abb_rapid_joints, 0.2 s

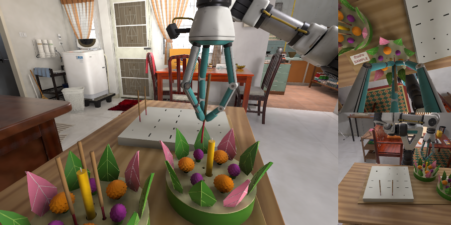R joints 132 14 -99 89 -62 89 28, 497 84 968, 1 0 -100, -71 -70 0, 2, tips 0 -7 200, 6 4 200, -7 3 200. Torso joints 186. Camera 490 442 1105, 22 -91 -35, -97 -23 0
MoveAbsJ [131.9,13.9,-99.2,89.3,-62.5,89.1,28.3], vmax, fine, tool0;
g_MoveTo 1.5;
Set_thumb [0.0,-6.7,199.5];
Set_index [6.0,3.7,199.9];
Set_middle [-6.9,3.4,200.1];
Set_torso [186.4];

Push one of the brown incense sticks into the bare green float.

MoveAbsJ [128.5,13.7,-101.0,92.6,-65.3,85.0,28.6], vmax, fine, tool0;
g_MoveTo 0.3;
Set_thumb [0.0,-0.2,197.5];
Set_index [-2.5,-1.7,196.2];
Set_middle [2.2,-2.8,196.2];
Set_torso [187.2];
